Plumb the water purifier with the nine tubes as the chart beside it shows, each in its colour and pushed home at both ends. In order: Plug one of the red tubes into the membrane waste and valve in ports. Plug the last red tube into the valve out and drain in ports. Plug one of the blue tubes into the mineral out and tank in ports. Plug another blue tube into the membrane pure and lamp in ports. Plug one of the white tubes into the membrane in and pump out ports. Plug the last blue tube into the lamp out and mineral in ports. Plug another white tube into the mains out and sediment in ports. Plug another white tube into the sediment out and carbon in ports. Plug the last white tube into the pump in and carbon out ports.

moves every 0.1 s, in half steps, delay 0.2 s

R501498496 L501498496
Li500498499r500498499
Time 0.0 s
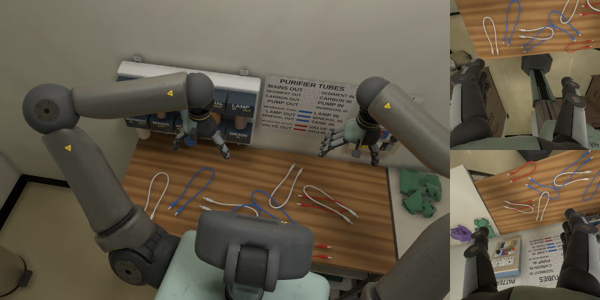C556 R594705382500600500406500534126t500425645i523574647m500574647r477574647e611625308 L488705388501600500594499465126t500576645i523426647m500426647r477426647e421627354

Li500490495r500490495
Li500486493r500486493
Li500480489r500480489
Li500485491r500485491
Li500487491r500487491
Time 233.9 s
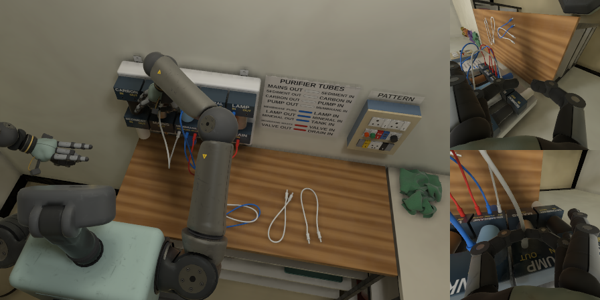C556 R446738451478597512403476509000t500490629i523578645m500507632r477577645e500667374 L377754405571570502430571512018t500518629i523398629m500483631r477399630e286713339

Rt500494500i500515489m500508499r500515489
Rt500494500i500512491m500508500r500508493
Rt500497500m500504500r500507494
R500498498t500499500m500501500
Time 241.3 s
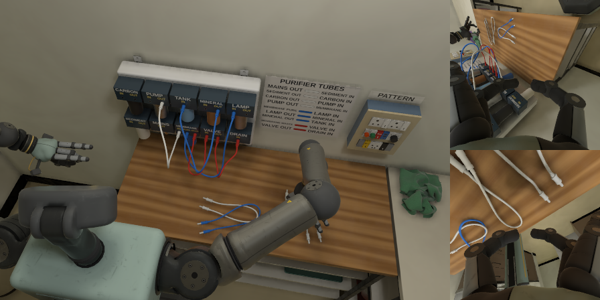C556 R578804380491595470574486435017t500482628i523603629m500516630r477602629e564697341 L377754405571570502430571512018t500518629i523398629m500483631r477399630e286713339

R539532490506464501500e508532493
R530526492504472499500e505524495
R520516494502480498500e506516493
R511506496502490498500e503510496
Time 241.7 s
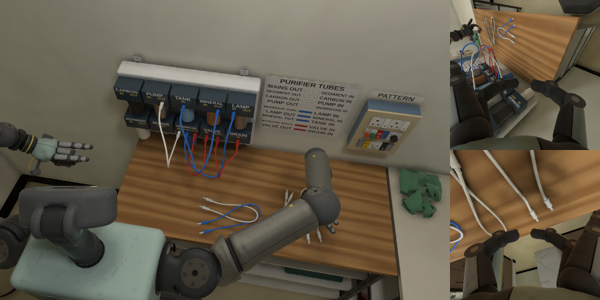C556 R587812378498596472589489456017t500482628i523603629m500516630r477602629e565702339 L377754405571570502430571512018t500518629i523398629m500483631r477399630e286713339

Re503506496
hold
R498498498500500500500
hold
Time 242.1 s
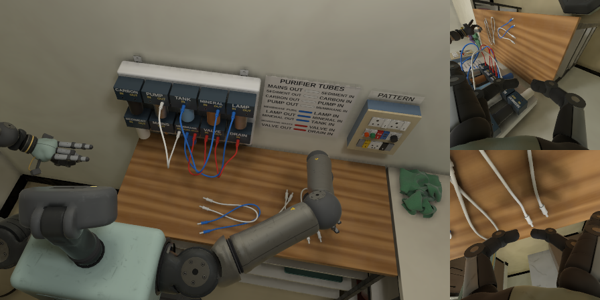C556 R589813378501596473592489462017t500482628i523603629m500516630r477602629e566705338 L377754405571570502430571512018t500518629i523398629m500483631r477399630e286713339

hold
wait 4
R499514484500502500500e506516489
R500530469502504500500e511528476
R503532466502504500500
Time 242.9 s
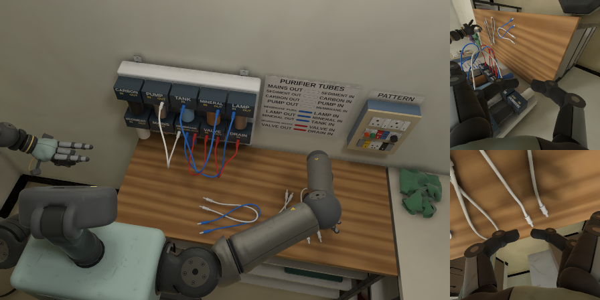C556 R589813377501596473592489462017t500482628i523603629m500516630r477602629e566705338 L377754405571570502430571512018t500518629i523398629m500483631r477399630e286713339

R504524472502504500500
R502514482
hold
R498500498
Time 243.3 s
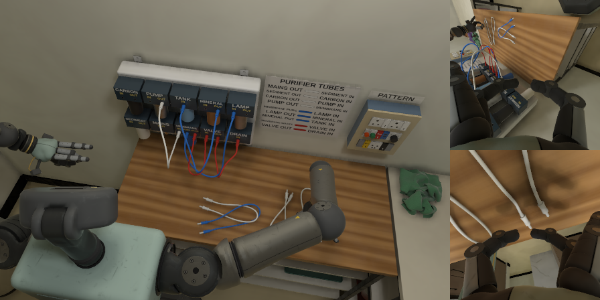C556 R590820371499597474591490459017t500482628i523603629m500516630r477602629e569709332 L378753405571570502430570512018t500518629i523398629m500483631r477399630e286713339

hold
hold
R498498498
R498502498
R500526498498500500500e496524518
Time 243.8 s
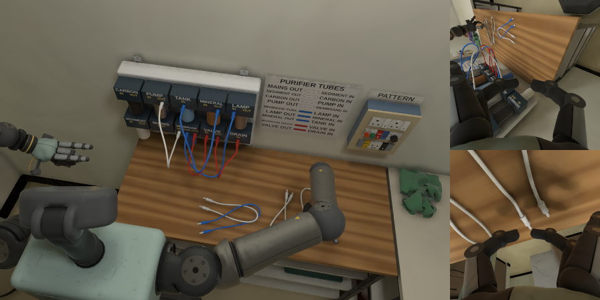C556 R590820371499597474591490459017t500482628i523603629m500516630r477602629e569710332 L377754405571570502430571512018t500518629i523398629m500483631r477399630e286713339

R500550498e493540525
R500550500
R500534500
R500520498
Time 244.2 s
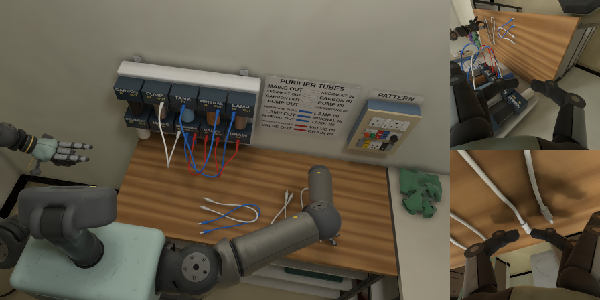C556 R590828371499596473591489459017t500482628i523603629m500516630r477602629e568714334 L377754405571570502430571512018t500518629i523398629m500483631r477399630e286713339

R498514498
R498508498
hold
hold
